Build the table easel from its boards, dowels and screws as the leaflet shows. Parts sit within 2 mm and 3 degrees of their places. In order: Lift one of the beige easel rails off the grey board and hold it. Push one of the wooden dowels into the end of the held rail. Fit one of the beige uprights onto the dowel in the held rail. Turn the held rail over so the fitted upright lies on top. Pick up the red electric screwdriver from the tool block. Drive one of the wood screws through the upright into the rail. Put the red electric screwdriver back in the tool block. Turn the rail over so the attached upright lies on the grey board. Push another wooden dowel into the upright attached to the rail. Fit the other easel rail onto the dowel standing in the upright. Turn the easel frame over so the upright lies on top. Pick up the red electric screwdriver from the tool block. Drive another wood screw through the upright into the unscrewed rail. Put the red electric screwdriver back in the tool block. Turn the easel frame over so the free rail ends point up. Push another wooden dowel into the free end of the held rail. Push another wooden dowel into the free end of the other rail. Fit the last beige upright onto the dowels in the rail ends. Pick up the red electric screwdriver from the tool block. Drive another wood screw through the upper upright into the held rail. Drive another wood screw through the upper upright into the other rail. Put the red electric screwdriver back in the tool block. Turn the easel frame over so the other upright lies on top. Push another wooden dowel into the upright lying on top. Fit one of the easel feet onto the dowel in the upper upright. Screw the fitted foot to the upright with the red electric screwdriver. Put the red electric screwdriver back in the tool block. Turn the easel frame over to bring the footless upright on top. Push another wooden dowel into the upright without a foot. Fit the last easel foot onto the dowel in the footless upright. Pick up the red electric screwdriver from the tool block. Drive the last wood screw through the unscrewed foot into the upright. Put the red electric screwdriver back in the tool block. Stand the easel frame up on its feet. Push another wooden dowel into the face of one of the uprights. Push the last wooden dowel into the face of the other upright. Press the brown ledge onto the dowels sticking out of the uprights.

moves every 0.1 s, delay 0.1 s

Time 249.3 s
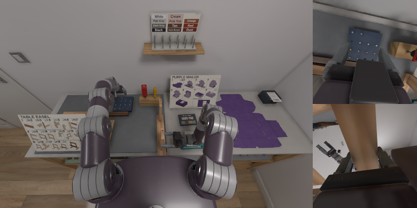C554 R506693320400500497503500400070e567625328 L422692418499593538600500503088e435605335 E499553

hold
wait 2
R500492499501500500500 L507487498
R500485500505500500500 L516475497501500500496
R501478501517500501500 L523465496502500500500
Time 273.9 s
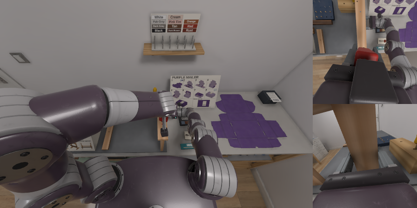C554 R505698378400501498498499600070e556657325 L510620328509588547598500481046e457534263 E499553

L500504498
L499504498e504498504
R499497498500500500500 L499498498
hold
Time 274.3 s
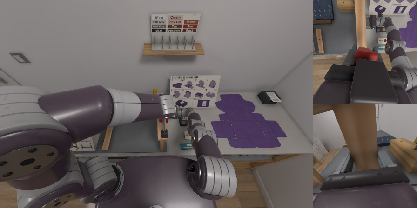C554 R505699378400501498498499600070e555657325 L510622327509588547598500481046e458534263 E499553

hold
R500498499
hold
hold
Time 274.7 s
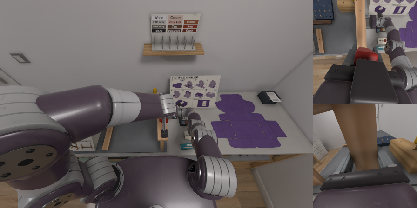C554 R505699378400501498498499600070e556657325 L510622327509588547598500481046e458534263 E499553

hold
hold
L498499499
L498499498
L499499497
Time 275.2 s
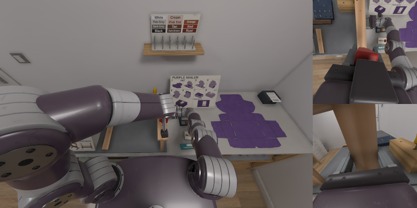C554 R505699378400501498498499600070e556657325 L510622328509588547598500481046e458534263 E499553

L500499497
L501499497
L501499498
L501500499
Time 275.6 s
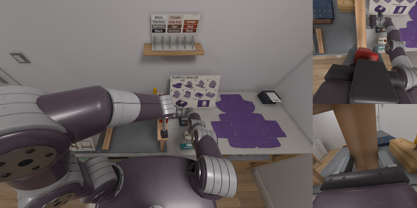C554 R505699378400501498498499600070e556657325 L510622327509588547598500481046e458534263 E499553

L500500500
L499499500
L499498500
L498499499
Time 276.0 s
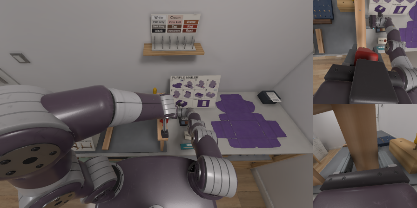C554 R505699378400501498498499600070e556657325 L510623328509588547598500481046e459534264 E499553

L497499498
hold
L499499497
hold
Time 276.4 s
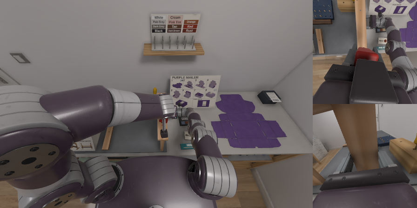C554 R505699378400501498498499600070e556657325 L510623328509588547598500481046e459534264 E499553

L500499497
L500499498
L500499499
hold
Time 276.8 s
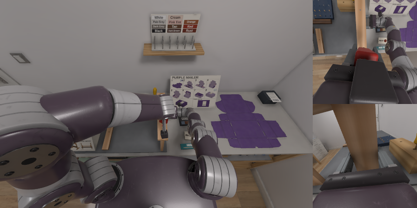C554 R505699378400501498498499600070e556657325 L510623328509588547598500481046e459534264 E499553

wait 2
L499499498
L498499498
L497499498
L498499496
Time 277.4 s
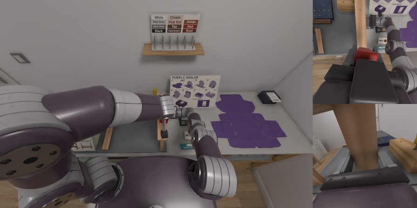C554 R505699378400501498498499600070e556657325 L510624328509588547598500481046e459534264 E499553

L500499496
L502499497
L503499498
L502499500
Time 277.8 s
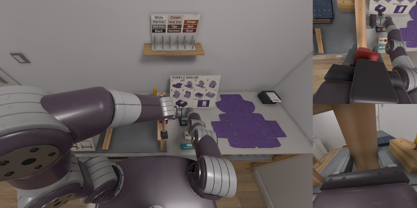C554 R505699378400501498498499600070e556657325 L510624327509588547598500481046e459534264 E499553

L500499501
L499499501
L498499501
L496499500
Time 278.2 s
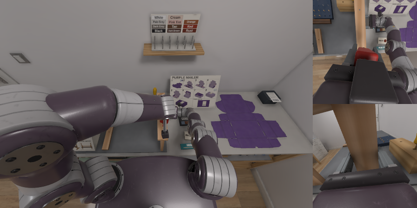C554 R505699378400501498498499600070e556657325 L510624328509588547598500481046e460534264 E499553

L496499498
L496499496
L498499496
L500499496
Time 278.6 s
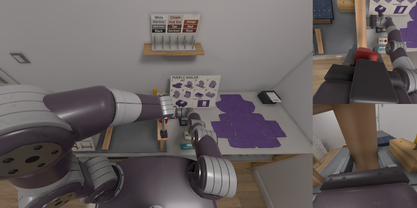C554 R505699378400501498498499600070e556657325 L509624328509588547598500481046e459534264 E499553

L501499497
L501498499
L501498499
hold
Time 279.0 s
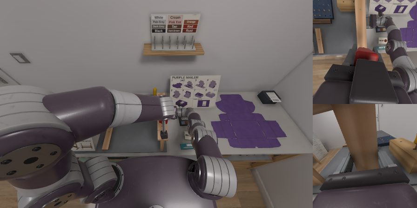C554 R505699378400501498498499600070e556657325 L510624327509588547598500481046e459534264 E499553

hold
hold
L499495499
L499492499
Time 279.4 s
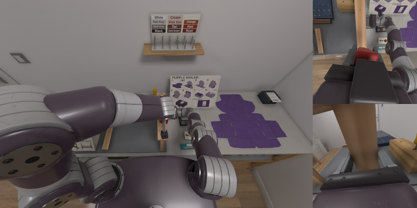C554 R505699378400501498498499600070e556657325 L510624328509588547598500481046e459534264 E499553

L499491498
L500491498
L500493498
hold
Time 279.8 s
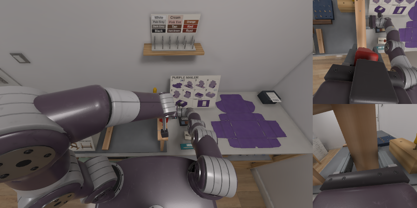C554 R505699378400501498498499600070e556657325 L510621327509588547598500481046e458534263 E499553

hold
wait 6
L496491506
L493485515
L488488529500499500500
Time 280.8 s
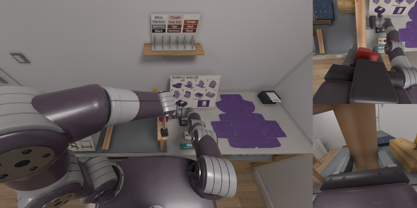C554 R505699378400501498498499600070e555657325 L509619330509588547598500481046e457533263 E499553

L483495542
L482498548501499500500
L482498548
L481497548
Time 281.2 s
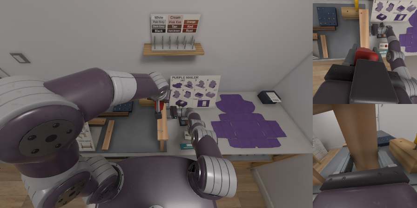C554 R505699378400501498498499600070e556657325 L502617349509588546598500482046e461535272 E499553

R499497498 L481498547501499500500
L481503547
L482508546501499500500
L482514546
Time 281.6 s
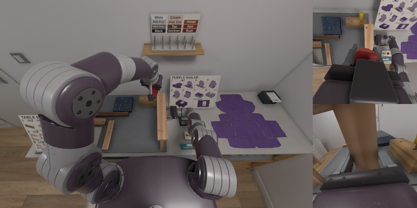C554 R505699378400501498498499600070e556657325 L494619370509588546599499483046e464539287 E499553

L483520543501499501500
L484526540
L486529537501499500500
L487531535
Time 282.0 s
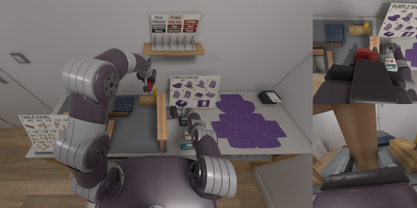C554 R505699378400501498498499600070e556657324 L487629389507588546599500484046e465549304 E499553

L486532535501499500500
L486533535
L486532536501499500500
L486532536
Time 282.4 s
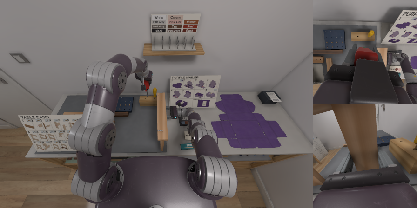C554 R505699378400501498498499600070e556657324 L481645406507588546599500485046e464563319 E499553

L486532535501499500500
L487533534
L489532530501499499500
L494525517
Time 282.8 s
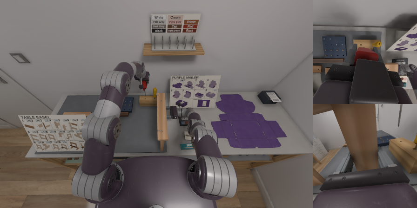C554 R505699378400501498498499600070e556657324 L475660421507588546599500486046e462584331 E499553

L497518505
L500509498
L500503497
L500499497
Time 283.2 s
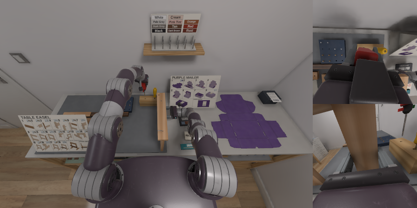C554 R505699378400501498498499600070e556657324 L474668425507588547599499487046e461589333 E499553

hold
hold
hold
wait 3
L500497497
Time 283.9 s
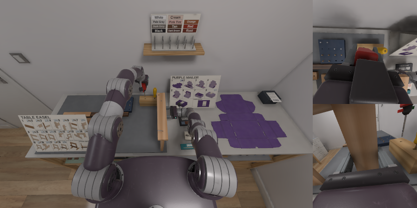C554 R505699378400501498498499600070e556657324 L474668424507588547599499487046e461589333 E499553

hold
hold
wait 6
L499501498
L500504498
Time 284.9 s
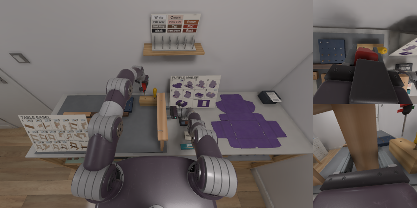C554 R505699378400501498498499600070e556657324 L474668424507588547599499487046e461589333 E499553

L500507498500500501500
L500509498
L500508498501500500500
L499507498
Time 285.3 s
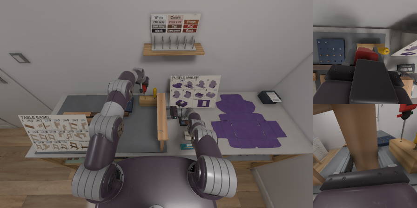C554 R505699377400501498498499600070e556657324 L475673424506588547599500487046e462592334 E499553

L499510498
L499515498
L500521498
L500525498
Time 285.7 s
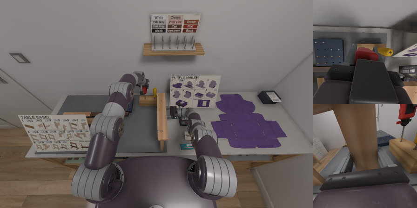C554 R505699378400501498498499600070e556657324 L475680424506588547599500487046e462597335 E499553

L499521498
L499515498
L500507498
L500502498
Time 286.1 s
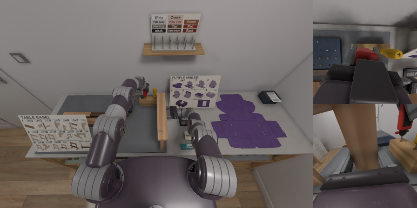C554 R505699377400501498498499600070e556657324 L475688424506588548599500487046e462604336 E499553

hold
hold
L499499498500500500526
hold
hold
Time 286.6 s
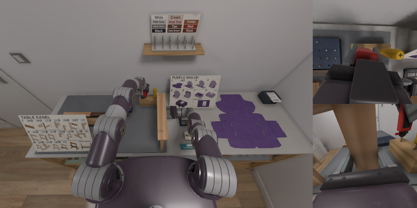C554 R505699378400501498498499600070e556657324 L475689425506588548599500487054e462604336 E499553

L500499498
L500497497
L499487491
L497474484
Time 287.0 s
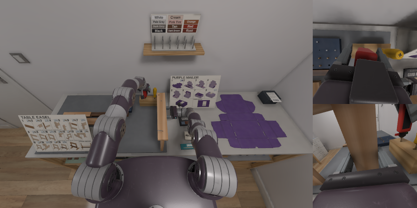C554 R505699377400501498498499600070e556657324 L474687423506588548599500487072e462601335 E499553

L497463477
L497458473500502501497
L500468472501511505500
L503482473502520510497e501469487
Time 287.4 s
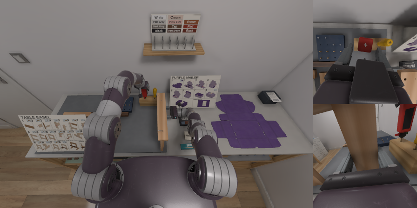C554 R505699378400501498498499600070e556657325 L474671414507587549598504480069e461580329 E499553

L505491475504524512500e502477489
L506495476505525513500e503482489
L507496476505525514500e503486489
L507496476505525514495e503487489
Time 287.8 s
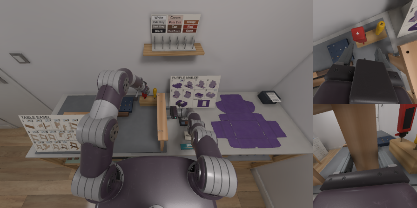C554 R505699378400501497497499600070e556658324 L477669403509585552581525446066e463570323 E499553

L506496478505524513500
L506496479506524514497e501494485
L507496478507524514500
L507496477507523514497
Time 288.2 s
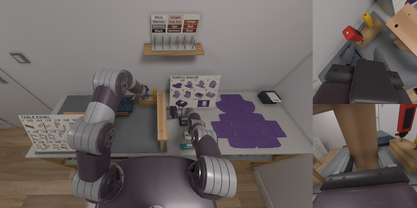C554 R505699378400501498498499600070e556656325 L479666394512582556549545425058e463566316 E499553

L507496478507522514500
L507497478508522515500
L508497478508524516500
L507497479508524515495
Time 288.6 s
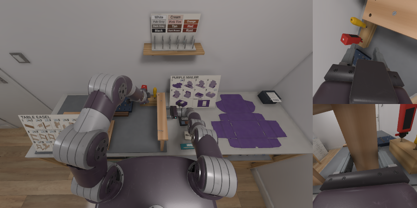C554 R505698378400501498498499600070e556656325 L482665385514578561509561421055e464564309 E499553

L507497479507524514500
L507496479506524514500
L507496479505525514500
L507497479504526513495
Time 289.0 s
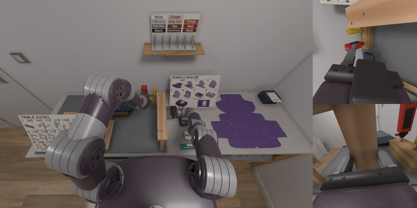C554 R505698378400501498498499600070e556656325 L485664377521575562466565432050e464561304 E499553

L507497479503526512500
L506497480503526511500
L506497480504526511500
L507497479504526510496
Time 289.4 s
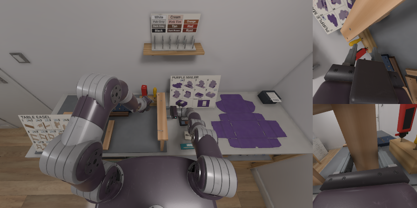C554 R505698378400501498498499600070e556656325 L489663368531577556432559457045e462557301 E499553

L507497478505527510500
L506497478505527509500
L506497478506527508500
L506497478506528508495
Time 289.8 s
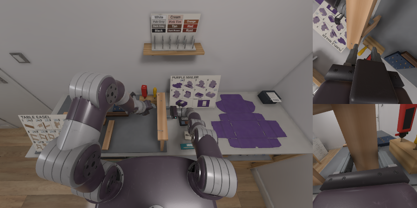C554 R505698378400501498498499600070e556656325 L492661359541578547413550494041e460555299 E499553

L506496478506528508500
L506496478507527507500
L506496478507527506500
L506497478507527506496
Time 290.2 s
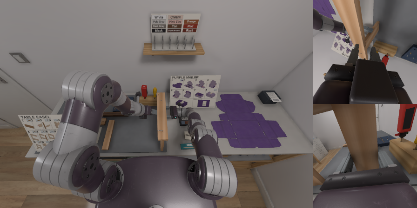C554 R505698378400501498498499600070e556656325 L495660350550579536415538536036e459552297 E499553

L506497478508527506500
L506496478508528505500
L505496477508528504500
L505496479508527503496
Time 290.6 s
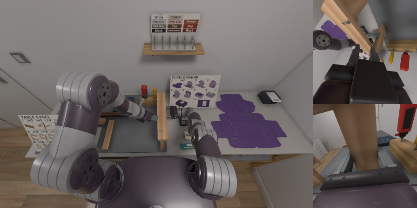C554 R505698378400501498498499600070e556656325 L497659340556579523435524572032e458550295 E499553

L505496479508528503500
L505497479508528503500
L505497479508527503500
L504497479509527502496
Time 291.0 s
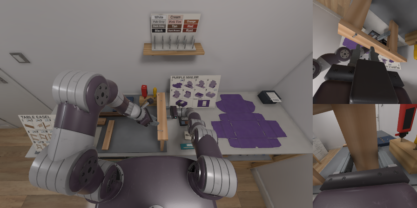C554 R505698378400501498498499600070e556656325 L500657331559580509471511595028e459549293 E499553

L503501480508526502500
L503505482507523501500
L501509489504515501500
L500512496501506500500
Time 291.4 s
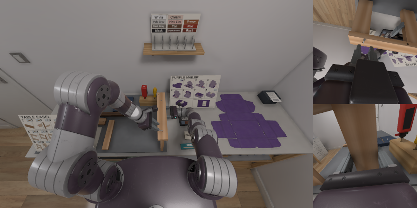C554 R505698378400501498498499600070e556656325 L501659325558581498503500600024e460551294 E499553

L500511498
L500505499
hold
hold
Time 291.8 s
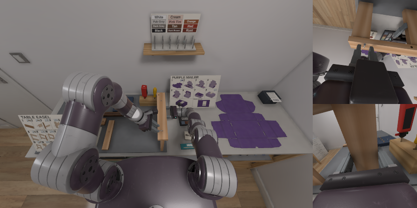C554 R505698378400501498498499600070e556656325 L501663325559581497505500600024e460553296 E499553

hold
hold
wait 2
L499500499
hold
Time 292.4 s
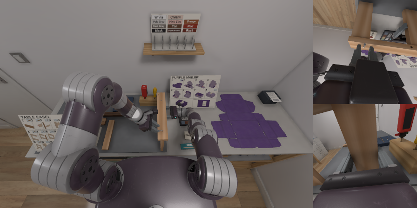C554 R505698378400501498498499600070e556656325 L501663325559581497505500600024e460553296 E499553

hold
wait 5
L499501499501499502500
L499503499501498505497
L499505498500498507500
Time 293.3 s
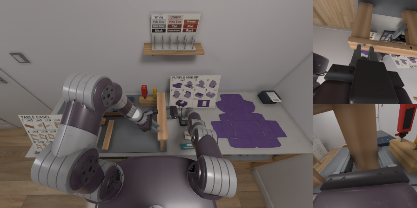C554 R505698378400501498498499600070e556656325 L501663325557582498504500600023e461553296 E499553

L499506498500497507500
L499507498501497506500
L499506498501498505500
L499504498501499503500
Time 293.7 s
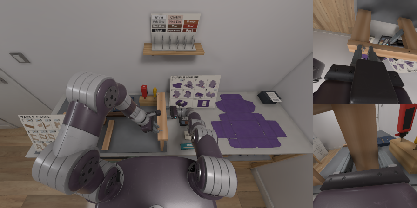C554 R505698378400501498498499600070e556656325 L501666324548587500500500600021e463553296 E499553

L499502498
hold
L499500499
hold
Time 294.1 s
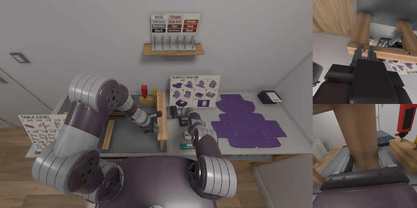C554 R505698378400501498498499600070e556656325 L501668324547588501499499600021e464553296 E499553

hold
hold
hold
L500500499499500500500
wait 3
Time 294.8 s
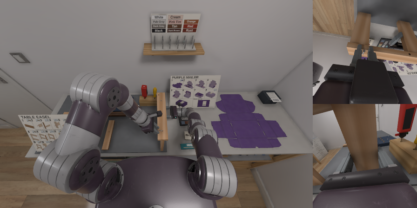C554 R505698378400501498498499600070e556656325 L501668324547588500499500600021e464553296 E499553

hold
hold
hold
hold
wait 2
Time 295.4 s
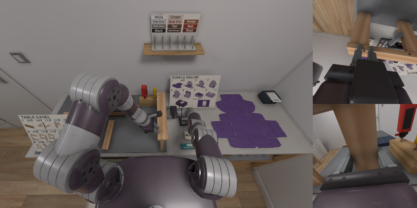C554 R505698378400501498498499600070e556657325 L501668324547588500499500600021e464553296 E499553

hold
hold
hold
hold
L499500498
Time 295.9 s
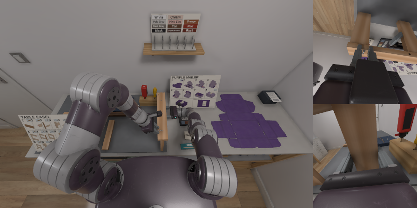C554 R505698378400501498498498600070e556657325 L501668324547588500499500600021e464553296 E499553

L499500498500500500497
hold
L500500498500500500497
hold
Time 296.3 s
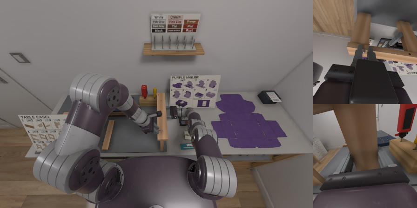C554 R505698378400501498498498600070e556657325 L501668324547588500499500600015e464553296 E499553

L500500498500500500497
hold
L499500498500500500497
hold
